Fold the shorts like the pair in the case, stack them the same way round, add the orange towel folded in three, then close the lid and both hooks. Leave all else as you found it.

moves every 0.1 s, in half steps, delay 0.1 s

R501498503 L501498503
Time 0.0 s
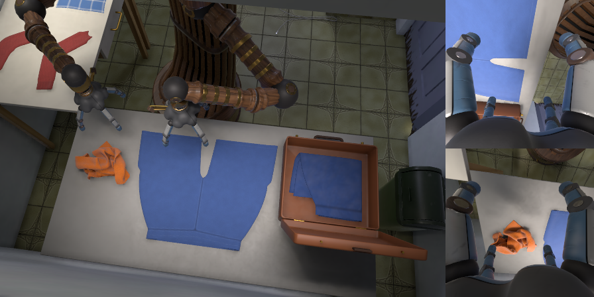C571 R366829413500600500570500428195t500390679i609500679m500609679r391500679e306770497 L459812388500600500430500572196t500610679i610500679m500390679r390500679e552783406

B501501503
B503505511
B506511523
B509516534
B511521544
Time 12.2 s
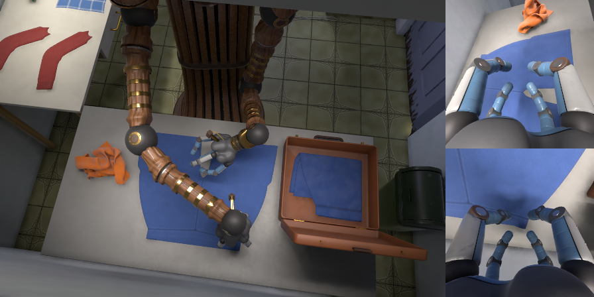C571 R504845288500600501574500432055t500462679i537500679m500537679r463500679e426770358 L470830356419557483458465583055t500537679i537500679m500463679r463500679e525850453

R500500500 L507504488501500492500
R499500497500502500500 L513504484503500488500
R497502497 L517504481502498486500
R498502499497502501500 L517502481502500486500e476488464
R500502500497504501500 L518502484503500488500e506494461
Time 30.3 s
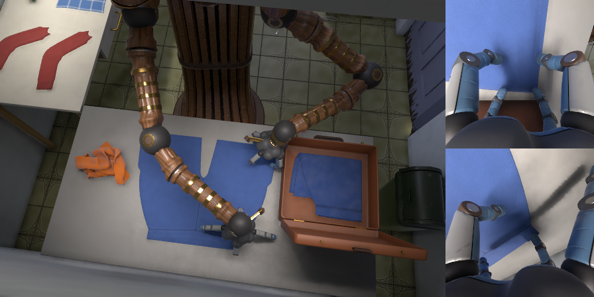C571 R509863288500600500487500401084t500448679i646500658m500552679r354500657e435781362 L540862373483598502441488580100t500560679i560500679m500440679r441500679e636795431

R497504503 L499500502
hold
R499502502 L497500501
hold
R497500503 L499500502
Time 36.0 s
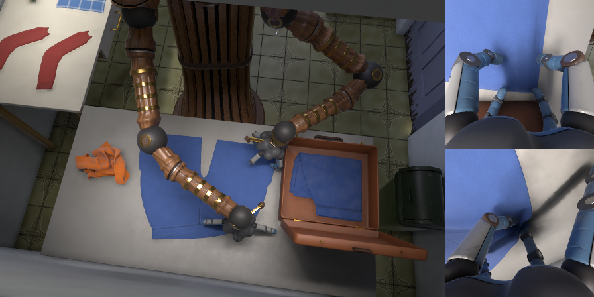C571 R509866294500600500487500401005t500481679i646500657m500506681r355500658e431786363 L540862373483598502441488580100t500560679i560500679m500440679r441500679e636795432

Rt500524485i492500507m500467472r508500506
Ri492500506r508500506
Ri492500506r508500506
Ri492500506m500466473r508500505
Ri492500505r508500505 L497500503
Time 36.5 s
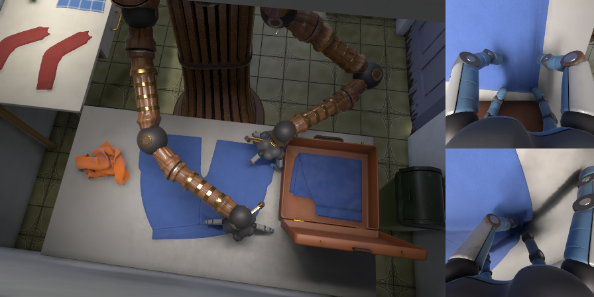C571 R509866294500600500487500401001t500485678i635500666m500506679r366500667e431786363 L540862373483598502441488580100t500560679i560500679m500440679r441500679e636795432

Ri494500504r508500505 L497502503
Rr508500505 L497504501
Ri495500502r509500504 L497504501
Ri497500502r507500503 L497504501
Ri496500502r505500502
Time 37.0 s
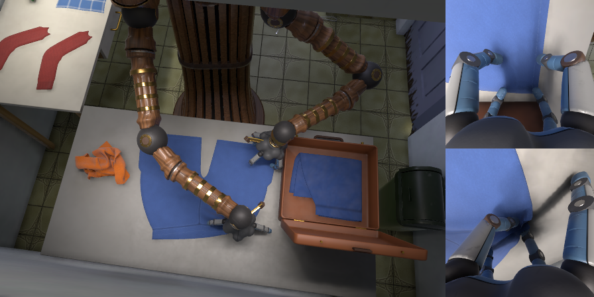C571 R509866294500600500487500401001t500485678i626500673m500506679r379500675e431786363 L539863373483598502441488580100t500560679i560500679m500440679r441500679e636795432

Ri496500502 L499502502
Ri498500501r502500501 L497504501
Ri498500501 L497504501t500499499i499500499m500501500
Ri498500501 L499504502t500495499i493500499m500506500r505500500
L499504502t500498500i498500500m500501501r501500501
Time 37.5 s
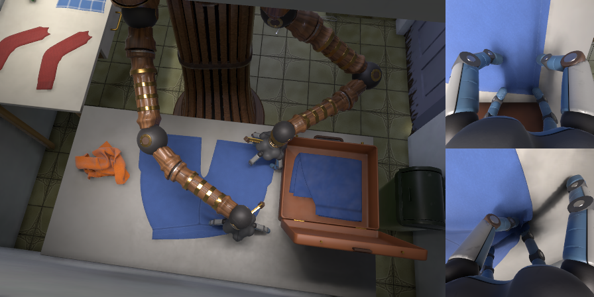C571 R509866294500600500487500401001t500485678i622500675m500506679r384500677e431786363 L539864373483599502441488580099t500559679i559500679m500441678r441500678e636796432

Ri498500501 L497504501t500498500i497500500m500503500r503500500
L497504501t500493499i490500498m500510498r511499498
Lt500498500i498500500m500502500r503499500
Ri499500500 L499504502t500495499i493500499m500507499r507500499
Lt500502501i504500501m499497502r496500502
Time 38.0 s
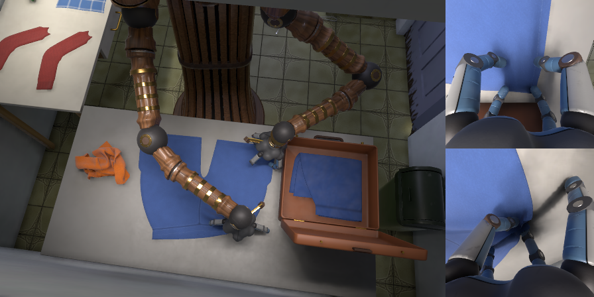C571 R509866294500600500487500401001t500485678i619500676m500506679r384500677e431786363 L540864373483599502441488580085t500553678i551500678m501448677r449500677e636796432

Ri499500500 L497504501t500501501i501500501m499498502r498500502
Ri497500501 L497504501t500498500i497500500m499503500r503499500
Lt500499500i499500500m500499501r500500501
L500506500t500498499i498500499m500502500r502500500
Lt500491497i488500496m499512497r512499497
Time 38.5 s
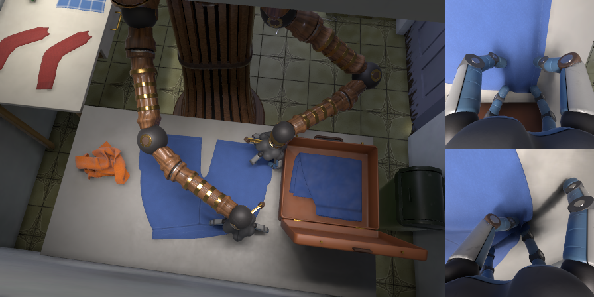C571 R509866294500600500487500401001t500485678i616500677m500506679r384500677e431786363 L540864373484599502441489580082t500551679i550500678m501450678r450501678e636796432

Lt500497500i499500501m499501501r501499501
Lt500496500i494500499m499506499r506499499
Lt500503502i505500502m499495502r494500502
Lt500499501i501500501m499498502r497500502
L499504502t500499500i498500500m499501501r501500501
Lt500499500i500500501m499498502r498500502
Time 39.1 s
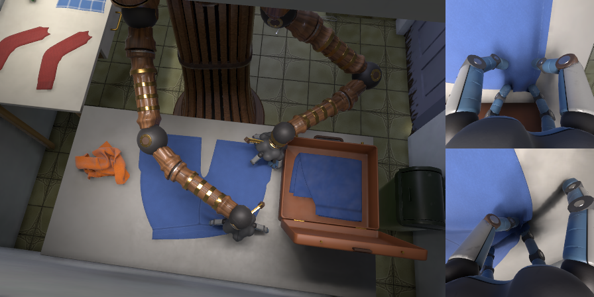C571 R509866294500600500487500401001t500485678i615500677m500506679r384500677e431786363 L540865373483599502441488580071t500547679i546500678m500456677r456500677e636796432

Lt500498500i497500500m499501501r501499501
L499504502t500493498i491500497m499508498r508499498
Lt500497500i498500500m499500501r500499501
Lt500496499i494500499m499505499r505499499
Lt500502501i504500502m499496502r496499502
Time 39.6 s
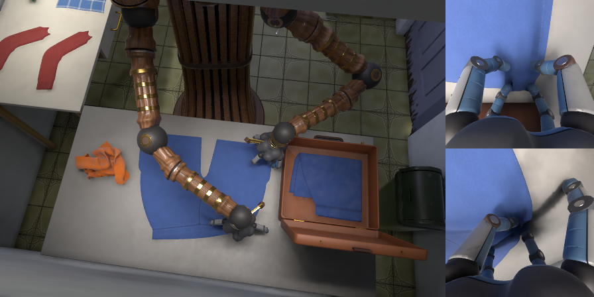C571 R510866294500600500487500401001t500485678i615500677m500506679r384500677e431786363 L540865373483599502441488580062t500542678i540500677m501460677r461500677e636796432

L499504502t500498500i497500499m499502500r502500500
Lt500501501i501500501m499497502r497500502
Lt500499500i497500500m499501501r501500501
Lt500493497i489500496m499510497r510499497
Lt500501501i501500501m499497502r497499502
Lt500497500i496500499m499503500r503499500
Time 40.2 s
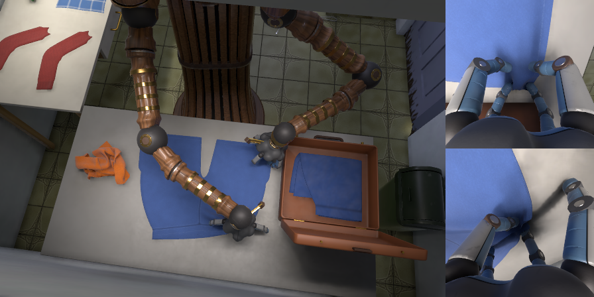C571 R510866294500600500487500401001t500485678i615500677m500506679r384500677e431786363 L540865373483599502441488580053t500537677i534500676m501465676r466500676e636796432

L499500502t500503502i504500503m499495503r496500503
L500502500t500499500i500500501m499498501r498500501
Lt500494498i492500497m499506498r506500498
Lt500500501i499500500m499497502r497500502
L499504502t500496499i494500498m499504499r504499499
L499502502t500502502i503500503m499496503r496499503
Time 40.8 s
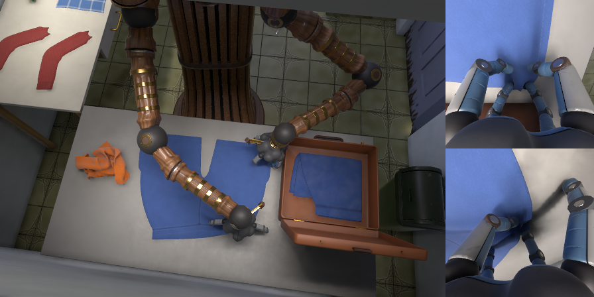C571 R510866294500600500487500401001t500485678i615500677m500506679r384500677e431786363 L540865372483599502441488580050t500536678i532500677m501467676r468501676e636796432

Lt500499499i500500501m499498501r498499501
Lt500493498i491500497m499507498r507499498
L499504502t500496500i499500500m499499502r500499502
L499504502m499499503
L499502502i501500501m499498502r498500502
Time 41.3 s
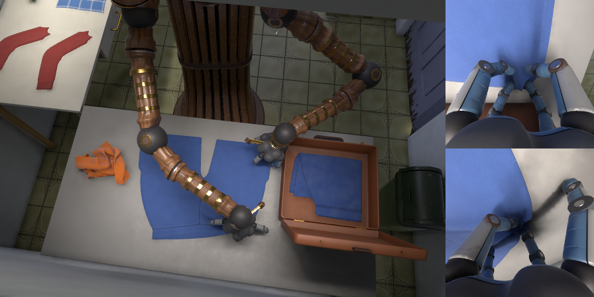C571 R510866294500600500487500401001t500485678i615500677m500506679r384500677e431786363 L541865372483599502441488580043t500532678i530500678m501470677r472500677e636796432

Lt500493497i488500495m499508497r508500497
Lt500486494i478500490m499517492r517500492
L499502502t500483491i475500486m499523488r523499487
L500500500t500485492i479500488m499522488r521499488
L502502501r514499492
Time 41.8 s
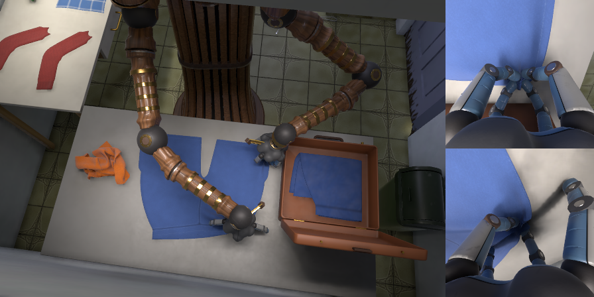C571 R510866294500600500487500401001t500485678i615500677m500506679r384500677e431786363 L541866372483598502441488580014t500518672i510501669m501484670r487501669e636796433

L499504502t500492497i488499494m499513493r512499494
Lt500493497i489499495m499512494
L499504502i490499496m499511495r510499495
L499504502t500495498i492499497m499509496r508499496
Lt500490495i487499492m499515491r514499492
L499504502i486499492r515499492
Lt500488494i484499490m499518489r517499490
Lt500488493i483499489m499519488r518499489
L500504500t500487492
Li482499488m499520488r519499488
L500506500
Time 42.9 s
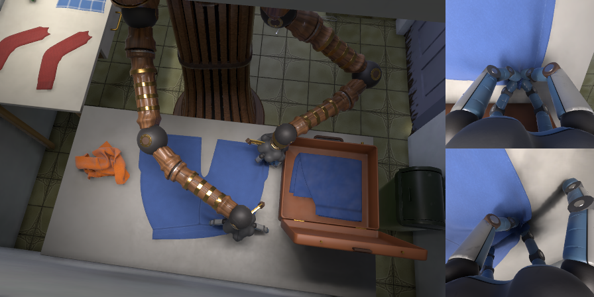C571 R510866294500600500487500401001t500485678i615500677m500506679r384500677e431786363 L541866372483598502441488580013t500517674i510501671m501485672r487501672e636796433

L502504501
L502504501
hold
hold
L502504501
hold
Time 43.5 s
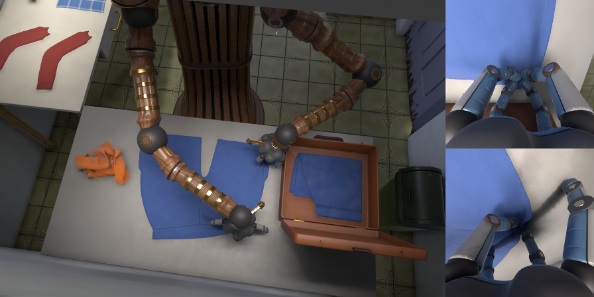C571 R510866294500600500487500401001t500485678i615500677m500506679r384500677e431786363 L542866372482598502441488580012t500517674i510501671m502485673r487501672e636796433

Li482499488
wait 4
R498502504
R498500504 L500502500
hold
L497500501
R497498503
hold
R499498502 L499498502
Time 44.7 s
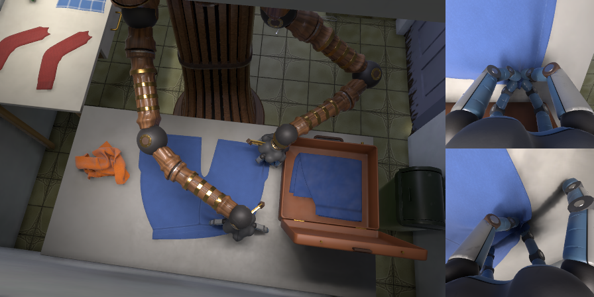C571 R509866294500600500487500401001t500485678i615500677m500506679r384500677e431786363 L542866371483598502441488580012t500517674i510501671m502485673r487501672e636796433

R499496502
L497498501
R497496503
L497498503
R497496503 L498496504t500486492
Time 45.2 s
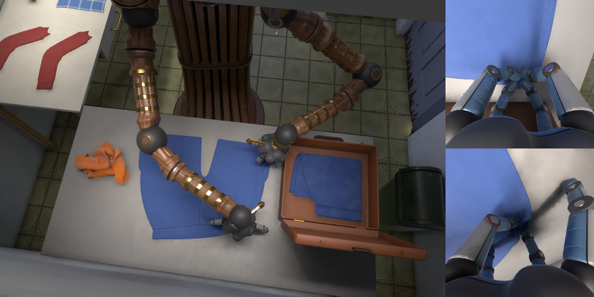C571 R509865295500600500487500401001t500485678i615500677m500506679r384500677e431786363 L542866371483598502441488580012t500517674i510501671m502485673r487501672e636796433

hold
R497494501 L497494501i481499488
R497492501 L497492503m498520487r520499488
R497490503 L497492503i481499487r520499487
R495490502 L495492502m499521487
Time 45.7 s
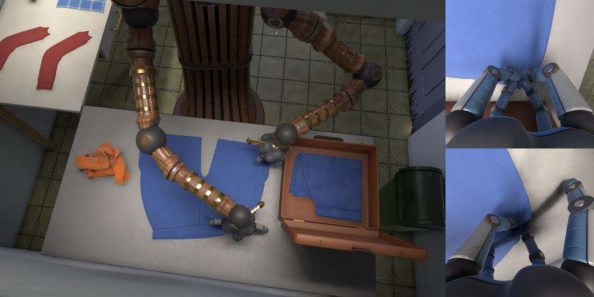C571 R509864294500600500487500401001t500485678i615500677m500506679r384500677e430786363 L541865371483598502441488580012t500517674i510501672m501485673r487501672e636796433

R495490502 L495490502t500485491
R495488502 L495488502
R494486504 L495488502i480499487m498521486r521499487
hold
Lr521499486
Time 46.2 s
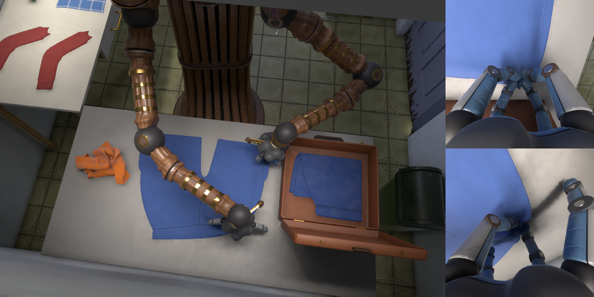C571 R508862295500600500487500401001t500485678i615500677m500506679r384500677e429785363 L540862372483598502441488580012t500516675i510501672m502485673r487501673e636795432

Li479499486m498522486
hold
hold
Lt500484491m498522485
R497498501 Lr522499486
Lt500484490r522499485
Li478500485m498523485
R497498501 Lr523499485
hold
Lt500484490
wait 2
Lr523499484
L498496504t500483489m498524484
R497492503 L495490502
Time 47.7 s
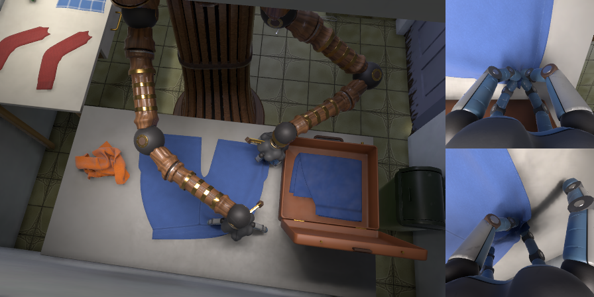C571 R508862295500600500487500401001t500485678i615500677m500506679r384500677e429785363 L540862372483598502441488580011t500516676i510500673m502485674r488501674e636795431

R492488503 L492484503
R490484502 L488480503499500497500
R490482502 L485478504
R489480504 L482474506500500496500
R485480504 L481470505
